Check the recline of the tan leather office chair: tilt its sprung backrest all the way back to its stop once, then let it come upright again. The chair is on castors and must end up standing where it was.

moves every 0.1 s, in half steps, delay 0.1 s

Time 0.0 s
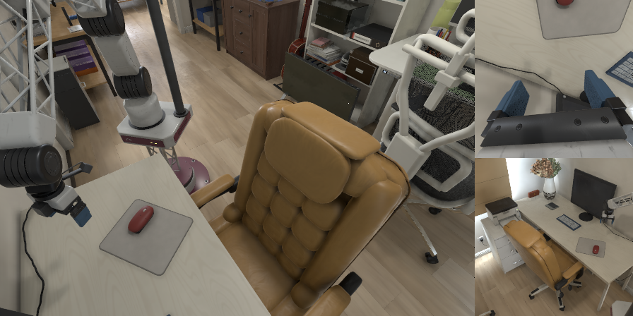C547 R375647340495600493595503470094e364510472

hold
R508484503500506498500
R521456510502516496500
R542434514504524496500
R562426518505530493500
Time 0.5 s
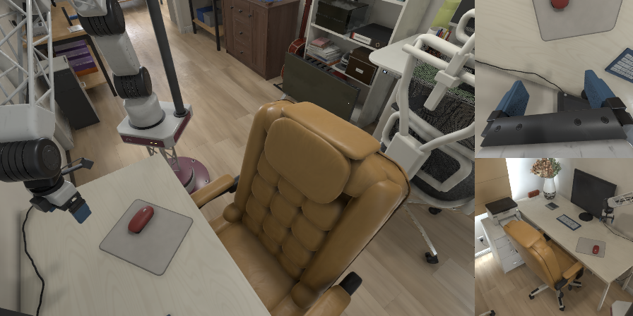C547 R380639341496600495592501461094e365508477

R578428519505534491500
R588432520505536491500
R594442521505536491500
R598446521503536492500
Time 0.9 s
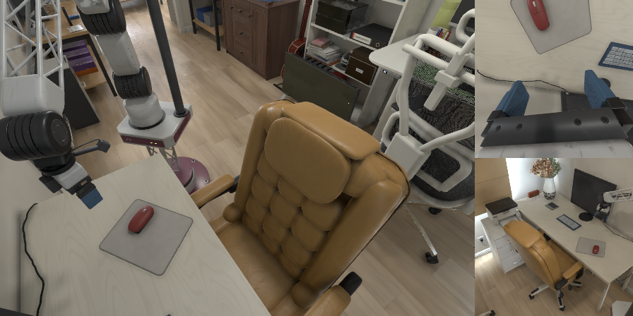C547 R398625346501600499579498438094e369505483

R600452519503534492500
R602456518505534491500
R604462520505536491500
R606464520505536489500
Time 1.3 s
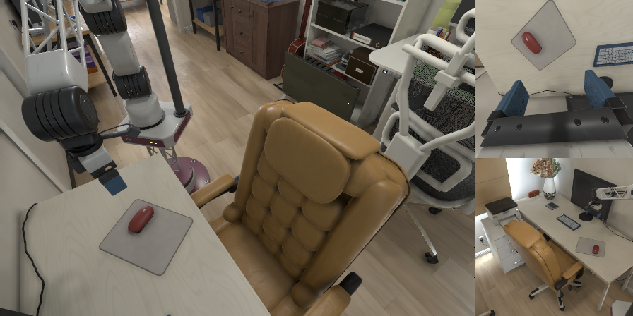C547 R419615350507600500560496420094e373503487

R608468518505534489500
R608470518505534491500
R608472518505536491500
R608472518503536492500
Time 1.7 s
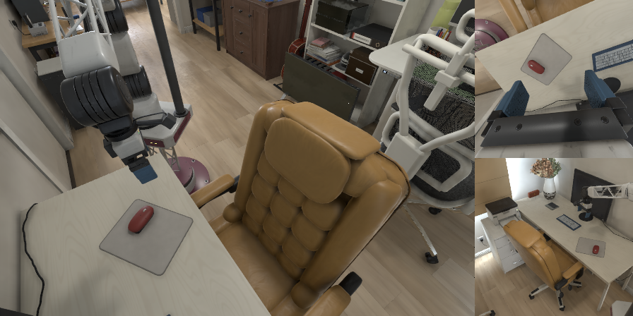C547 R442609354513599501537496407094e379504488

R608476518503534492500
R610478518505534489500
R610480518505536489500
R610482518505536491500
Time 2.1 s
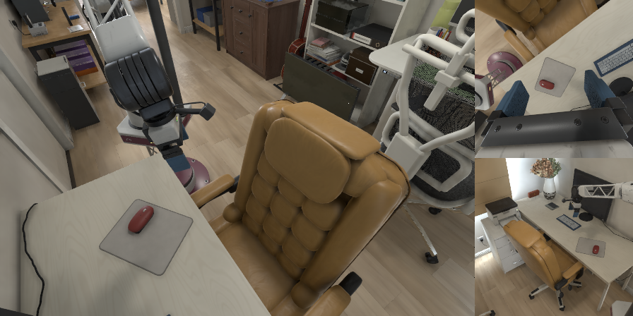C547 R466604357519598500511497401094e386504488

R610480518503534492500
R610484518503534492500
R610486518503534492500
R610486516505534489500
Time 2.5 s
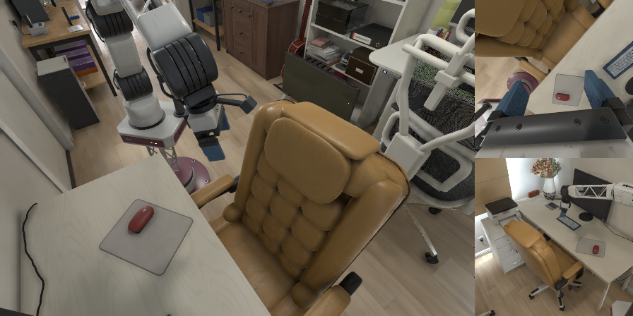C547 R489600361524597497485500401094e393506487

R612486518505536489500
R612490518505536491500
R610492518503534492500
R610492518503534490500
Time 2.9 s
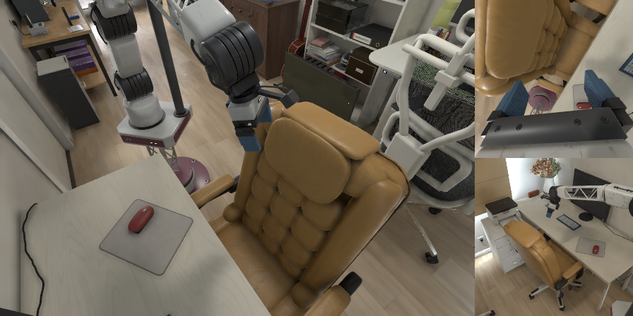C547 R513598364529595493460505408094e403509485

R610494518503536490500
R610496518503536492500
R610498516505534491500
R608498518505534491500
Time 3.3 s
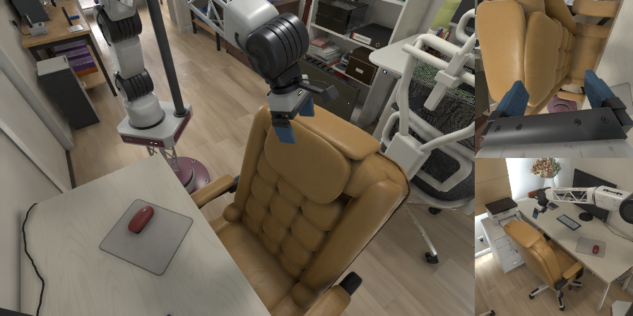C547 R537597368532594488438511422094e414514483

R600500517503532492500
R588500514501528492500
R571500511501522494500
R555502509502516496500
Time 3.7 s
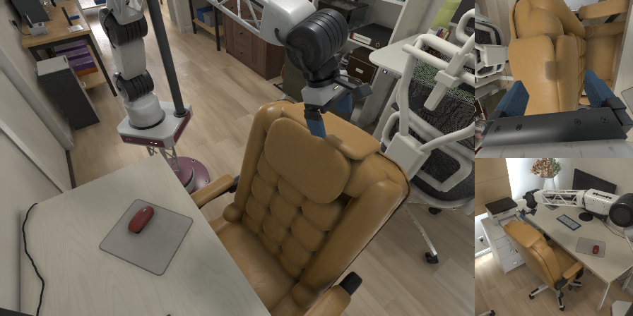C547 R555597371534593483424516437094e424518482

R535502507502510496500
R514502503
R504502500500502500500
R500500500
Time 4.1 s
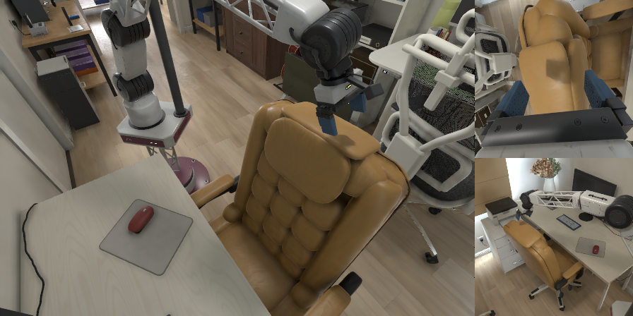C547 R560597372534592482421517441094e427520481

hold
hold
R500504500
R504518502
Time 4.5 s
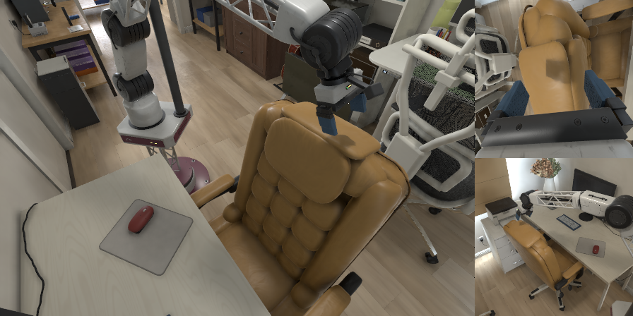C547 R560597372534592482421517441094e427520481

R508532503498498502500
R511544505
R509544505498500502500
R509542505
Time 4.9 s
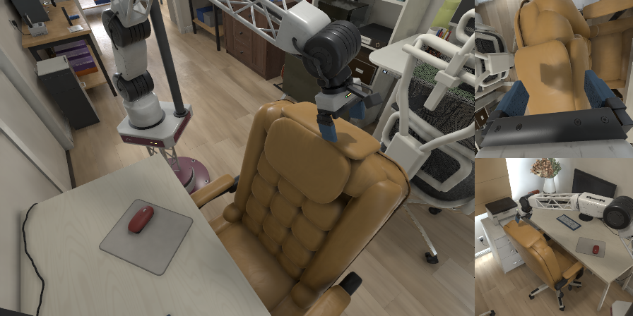C547 R562605373533593481421516440094e429522480

R506534503498500502500
R504530502
R504524504
R507518505498500502500
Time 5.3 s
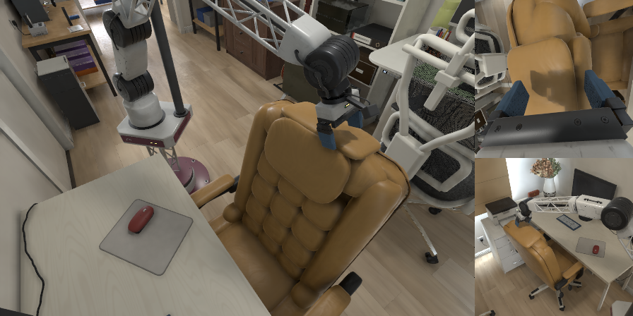C547 R563612374532593480421514440094e431523480

R509512507496500504500
R511508507494500505500
R511506507495500507500
R513506511497500506500
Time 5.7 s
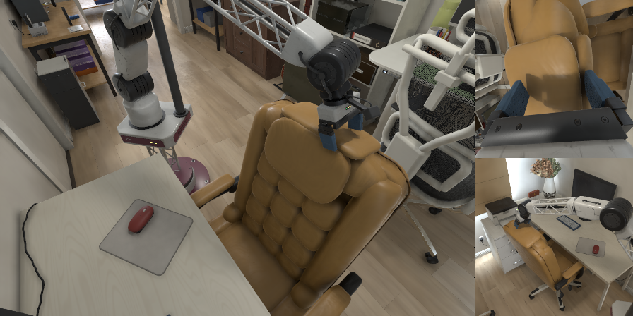C547 R565613375528593477421509440094e433524480

R517506512496500504500
R519508514498500502500
R517510514500500500500
R515510511
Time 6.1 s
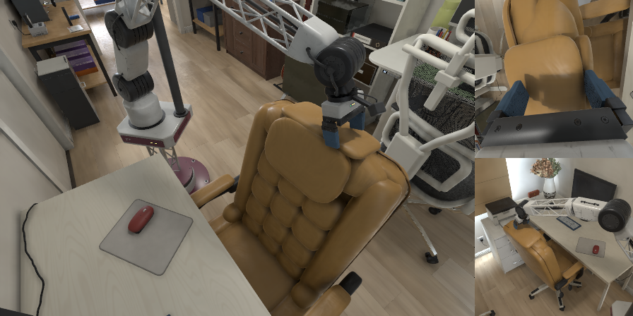C547 R566613376524594474421503439094e435525481

R513510509502500498500
hold
R511508507
hold
R513512509502500498500
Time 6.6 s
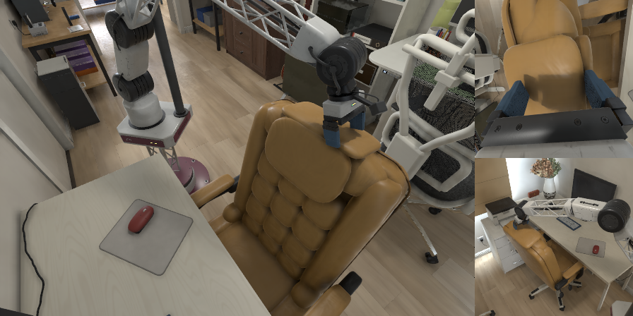C547 R566614376523594473421502439094e435525481

R517520512498500500500
R526524518496500502500
R534528525498500502500
R543530530498500502500
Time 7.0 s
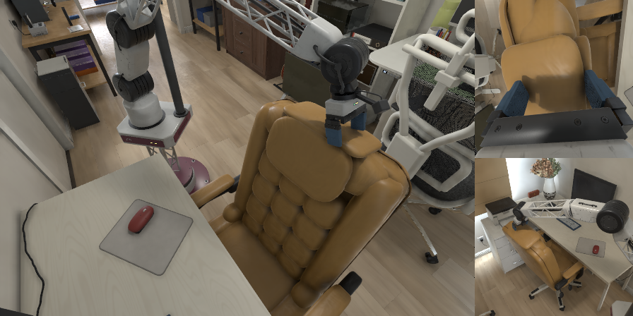C547 R569615378518593470421496439094e438526482

R549534534498500502500
R558538539496500504500
R564542542495500507500
R566548544495498507500
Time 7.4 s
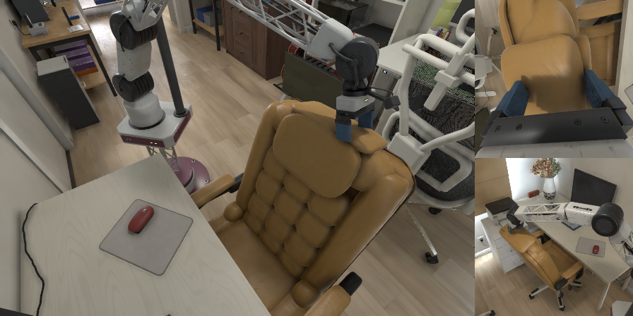C547 R579618385512593465421488440094e446530484

R569552548493498509500
R571556550493496509500
R571560550493496509500
R569562546493496509500
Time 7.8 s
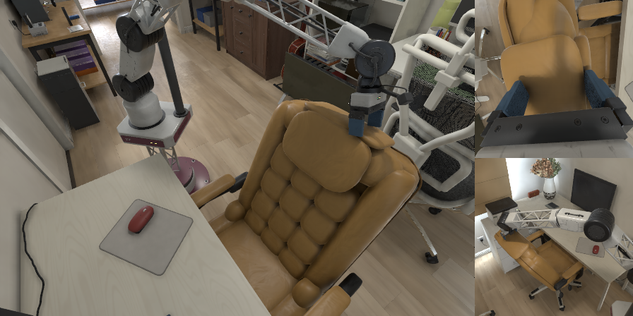C547 R591623393505591460422479442094e456537487

R569564546493496511500
R564566542493496511500
R558566541495494509500
R552564535495494509500
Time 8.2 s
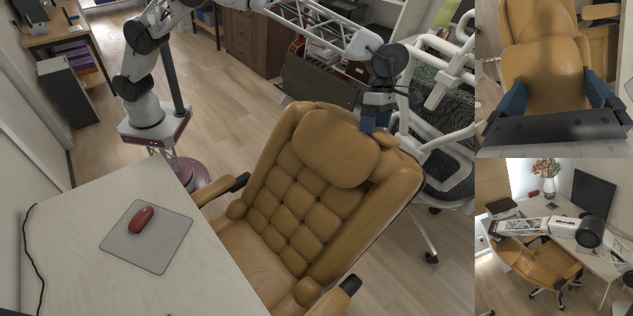C547 R601629400498589455423470444094e466545489

R549564534495494509500
R545562530495494509500
R543562528497494506500
R537560527497494506500
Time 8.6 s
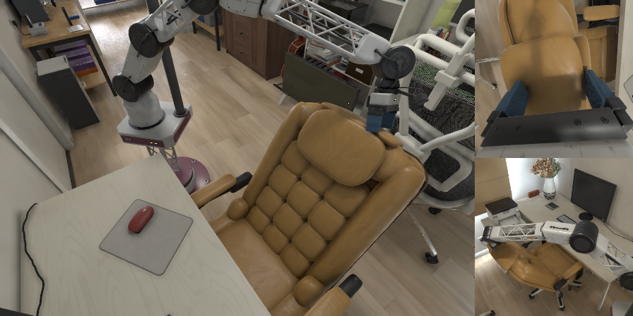C547 R609634405494587451425464445094e473551491

R532558523497494506500
R528554519499494506500
R526552518499494506500
R524552516
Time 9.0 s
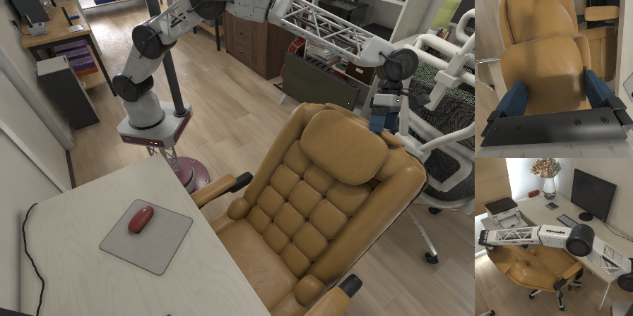C547 R612637408492586449425461446094e477554491

R522550516499494506500
R519550514
R519548514
R517548512
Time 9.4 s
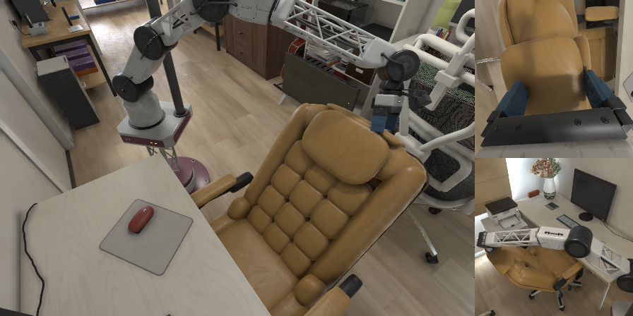C547 R614638409491585449426460446094e479556492

R517546512498494504500
R515546511
hold
hold
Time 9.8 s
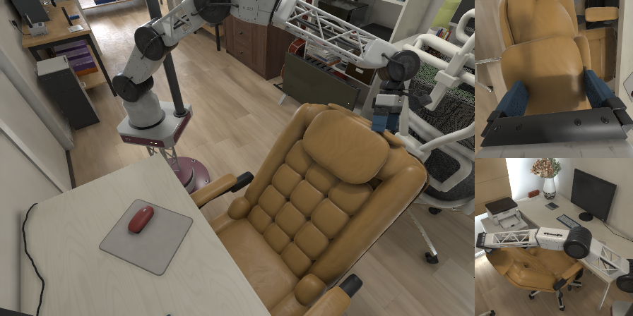C547 R615639410491585448426459447094e479557492

R504540504502494504500
R498534500502494502500
R491526493504494500500
R487522491504494498500
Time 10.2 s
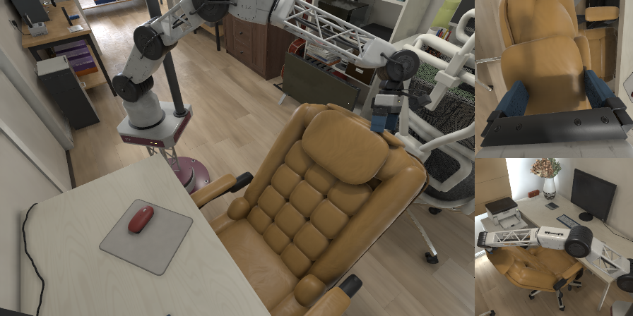C547 R613637408492586449426461446094e477554492

R481516486506496495500
R474510484508496495500
R468504477507496493500
R463500473509496491500
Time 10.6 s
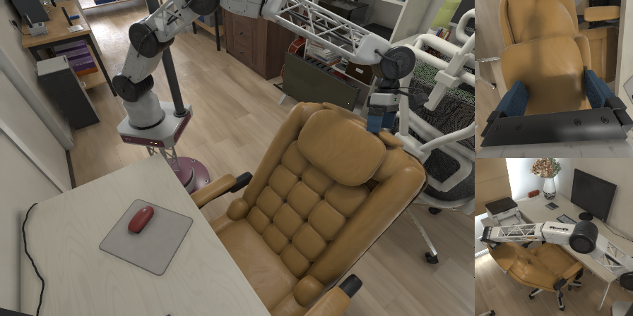C547 R605632403497588453424467444094e470548490

R457496470509498489500
R451494466511498489500
R448490465511498487500
R446488461509498487500
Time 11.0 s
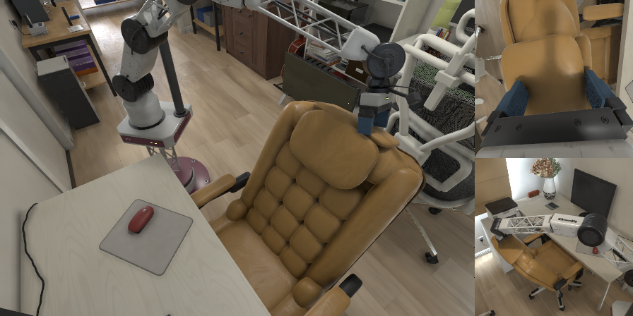C547 R593625395505591459423478441094e458539487

R448490463509500487500
R448490463509500487500
R452492464509500487500
R453492466509500487500
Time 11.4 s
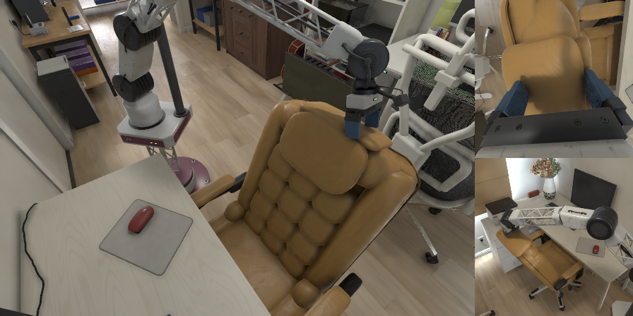C547 R581619386512593465422488439094e447531484

R459494470509500487500
R463496473509500489500
R470498479507502489500
R474496482507502489500
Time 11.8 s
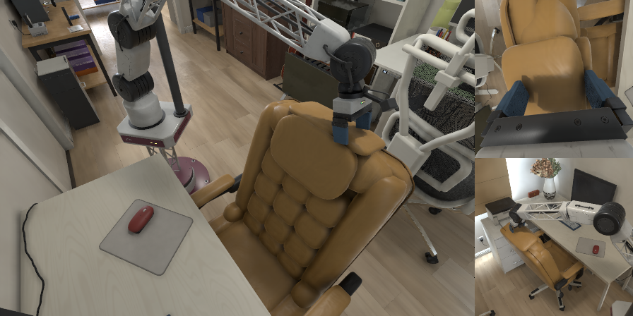C547 R571615379518593469421495439094e439527482

R479498486507502491500
R483496488507500491500
R487492489
R487484491
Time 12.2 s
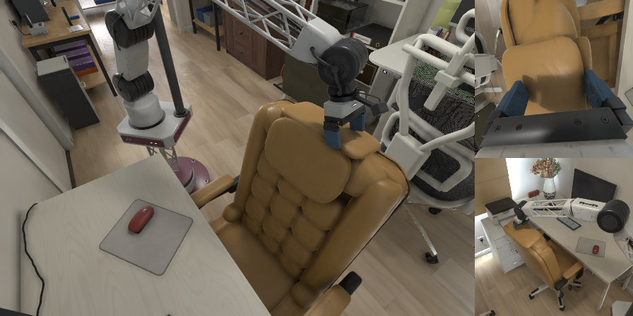C547 R566614375522594472421500438094e436526481

R479470486502504498500
R468458481500506498500
R452452476500508498500
R435448474500508500500
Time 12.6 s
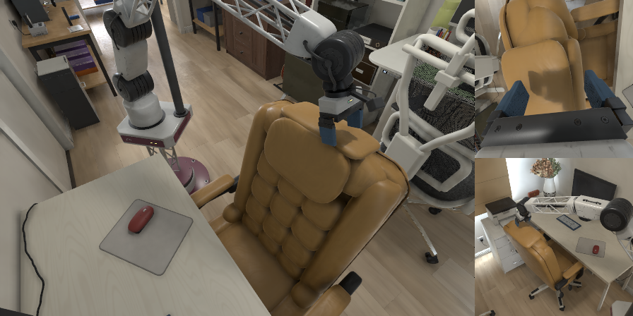C547 R559606372522593472419501441094e430522482

R423454475500508500500
R417466476500508500500
R422474479500508500500
R430482481502508502500
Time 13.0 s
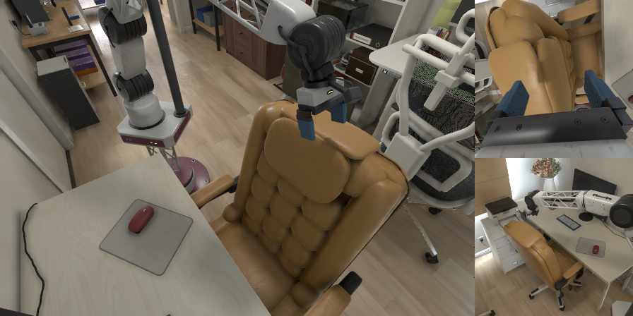C547 R543598367521593471416502446094e420516484

R444488485
R457490490500504500500
R475494494
R492500497
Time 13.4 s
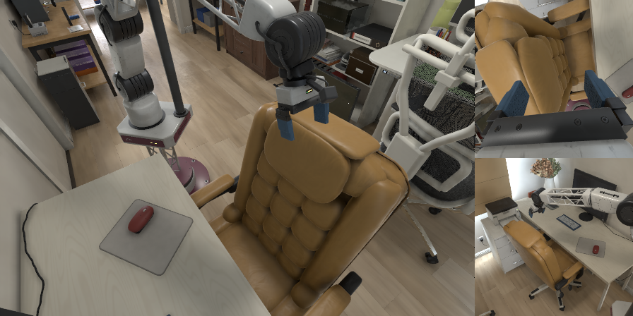C547 R533596364520593470414502449094e414513485

hold
hold
hold
hold
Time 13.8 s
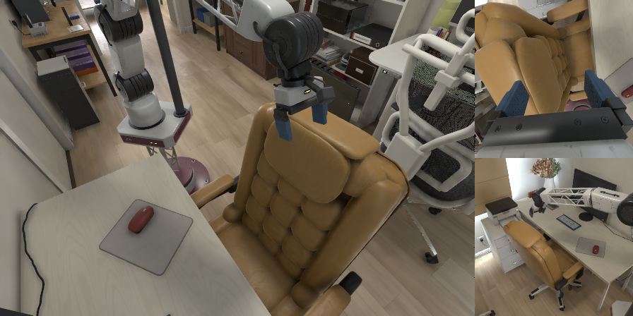C547 R533596364519594470414502449094e414514485

hold
hold
hold
hold
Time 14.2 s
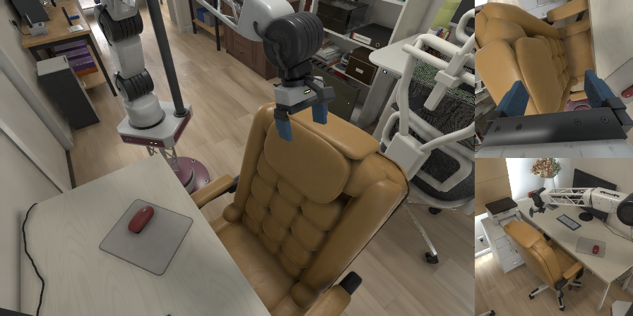C547 R533596364519594470414502449094e414514485

done
